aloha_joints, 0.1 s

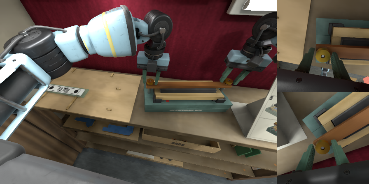R joints 125 37 -82 69 -91 101 -139, 629 -301 137, 0 -1 -100, 16 99 -1, 40. L joints 128 13 -86 78 -84 97 67, 556 35 136, -1 0 -100, 3 -100 0, 40. Torso joints 352. Base. Camera 211 16 433, 67 14 -73, 20 -98 0
[2.233, 0.228, -1.507, 1.354, -1.469, 1.689, 1.168, 0.36, 2.183, 0.653, -1.436, 1.197, -1.593, 1.761, -2.433, 0.36, 0.352, 0.000, 0.000, 0.000]

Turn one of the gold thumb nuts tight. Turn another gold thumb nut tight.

[2.233, 0.228, -1.506, 1.354, -1.469, 1.690, 1.163, 0.37, 2.184, 0.653, -1.436, 1.197, -1.593, 1.761, -2.432, 0.36, 0.352, 0.000, 0.000, 0.000]
